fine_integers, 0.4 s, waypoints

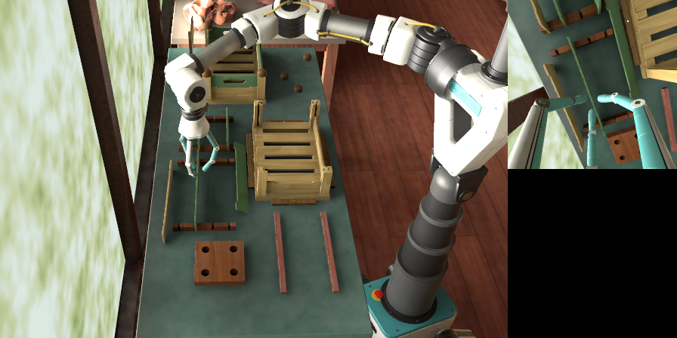R 637 -346 120, -1 3 -100, -37 93 3, 26, tips 0 -19 199, 17 9 200, -17 9 199. Base. Camera 949 829 1328, -27 -65 -71, -93 36 2
63740,-34578,11994,5950,-30769,-467,2569,0,-1940,19936,1660,950,19980,-1680,932,19946,0,0,0

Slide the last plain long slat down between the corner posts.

73286,-34312,7993,2964,-31393,93,2530,0,-1882,19944,1657,937,19985,-1695,932,19953,-15,-1,-3
